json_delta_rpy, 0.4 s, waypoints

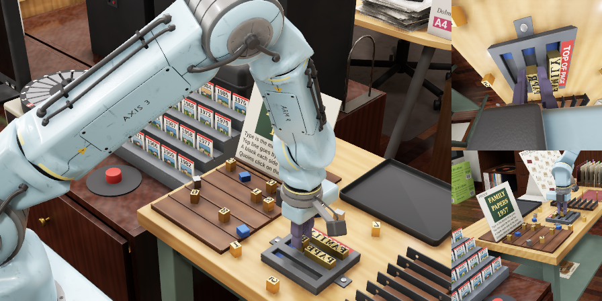R 521 -158 37, 0 0 -100, 100 -1 0, 16. Base. Camera -194 -706 769, 60 61 -53, 71 -70 -1

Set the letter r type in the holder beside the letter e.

{"arm": {"position": {"x": 0.3, "y": -2.3, "z": -12.8}, "rotation": {"roll": -0.3, "pitch": -0.3, "yaw": 0.4}, "grip": 0.14}, "base": {"forward": 0.1, "left": 0.1, "turn_left": 0.0}}
